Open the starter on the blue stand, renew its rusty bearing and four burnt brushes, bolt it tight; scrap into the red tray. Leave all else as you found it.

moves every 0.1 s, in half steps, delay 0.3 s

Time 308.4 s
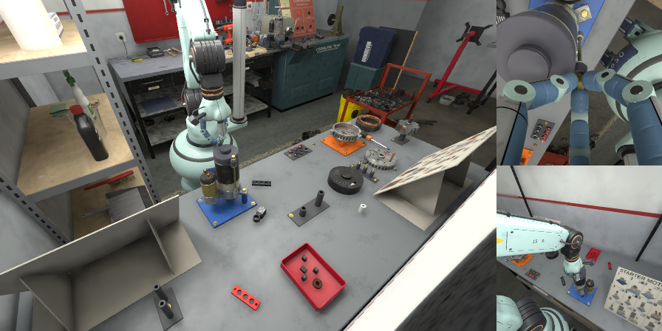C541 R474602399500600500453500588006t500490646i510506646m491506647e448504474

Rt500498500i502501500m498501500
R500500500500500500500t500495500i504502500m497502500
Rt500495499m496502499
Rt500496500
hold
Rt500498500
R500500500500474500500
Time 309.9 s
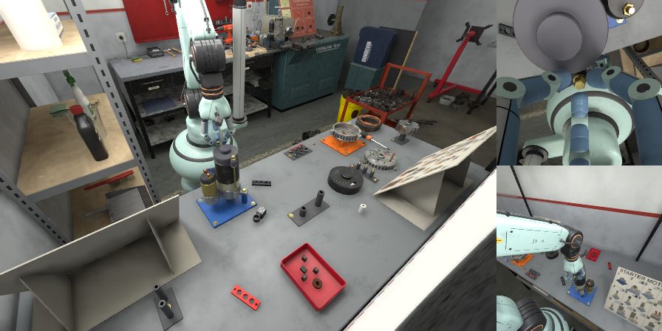C541 R474601399500600500401500517018t500483646i514508647m485509646e448504475

R498500500500386500500
R498500500500386500500
R500500500500386500500
R502500500500384500500i501501500
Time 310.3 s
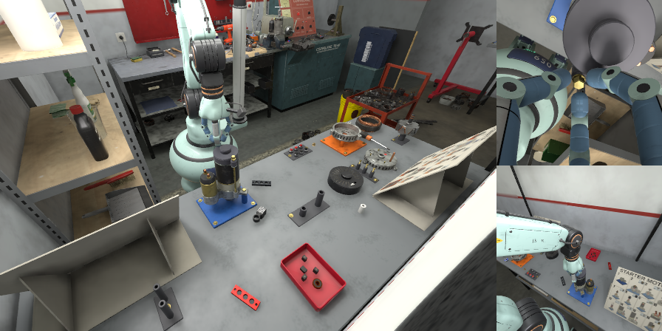C541 R474601399500600500424500435018t500483646i514508647m485509646e448504475

R500500500500386500500
R500500500500386500500
R500500500500384502500
R500500500500384502500
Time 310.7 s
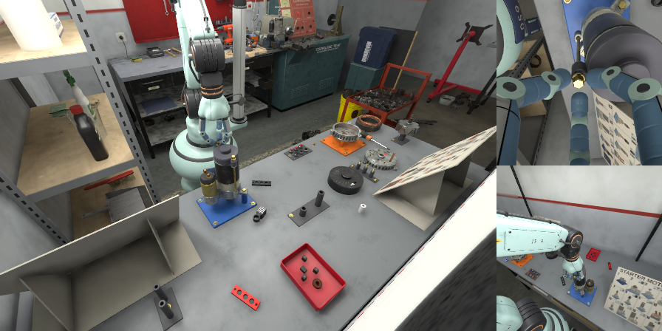C541 R474601399500600499501499400018t500483646i514508646m485509646e448504475

R500500500502386500500
R500500500502386500500
R500500498500384500500
R500500500500384500500
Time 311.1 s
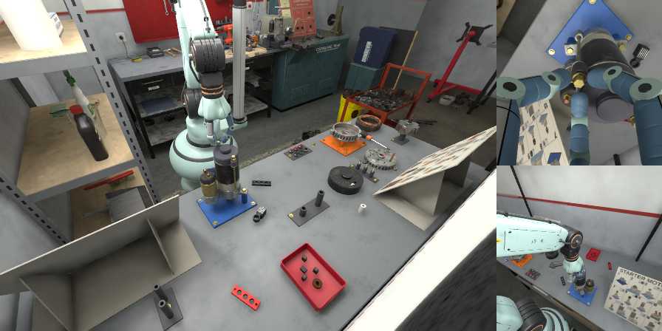C541 R473601399500600499577500436019t500483646i515509646m485509646e448504475

R500502500500386500500m499501501
R500504500500384500500
R500504500500384500500
R500502500500410500500
